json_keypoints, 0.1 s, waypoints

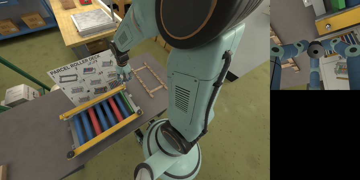R 396 41 133, 1 0 -100, 76 65 0, 24, tips 0 -20 146, 18 10 146, -17 9 146. Base. Head -31 60. Camera 30 176 645, 43 -26 -87, -51 -86 0
{"arm": {"points": [395.0, 41.2, 253.3, 379.2, 26.7, 133.2, 412.5, 55.2, 133.4], "thumb": [0.0, -19.7, 145.6], "index": [18.3, 10.3, 145.9], "middle": [-16.8, 8.8, 145.7]}, "base": [0.0, 0.0, 0.000], "head": [-0.539, 1.050]}

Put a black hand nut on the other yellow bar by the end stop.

{"arm": {"points": [373.9, 74.0, 270.9, 366.5, 61.6, 150.9, 381.6, 86.7, 150.9], "thumb": [0.0, -5.0, 138.7], "index": [-1.9, -1.7, 134.1], "middle": [3.7, -0.5, 134.8]}, "base": [0.0, 0.6, 0.000], "head": [-0.523, 1.050]}
